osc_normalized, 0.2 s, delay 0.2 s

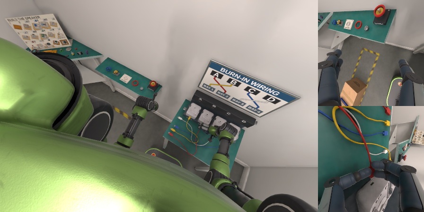R 460 -127 50, 6 76 -64, 1 64 77, 1, tips 0 -8 125, 12 9 130, -12 12 131. L 416 291 181, 37 51 -77, 19 -86 -48, 126, tips 0 75 145, 12 -74 147, -12 -74 147. Base. Camera 86 28 998, 38 20 -90, 46 -89 0

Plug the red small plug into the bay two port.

[0.043, -0.003, 0.001, 0.006, 0.001, -0.010, 1.00, 0.000, 0.000, 0.000, 0.000, 0.000, 0.000, 0.000, 0.000, 0.000, 0.000, 0.000, 0.000, 0.000, 0.000, 0.000, -1.00, 0.000, 0.000, 0.000, 0.000, 0.000, 0.000, 0.000, 0.000, 0.000, 0.000, 0.000, 0.000]
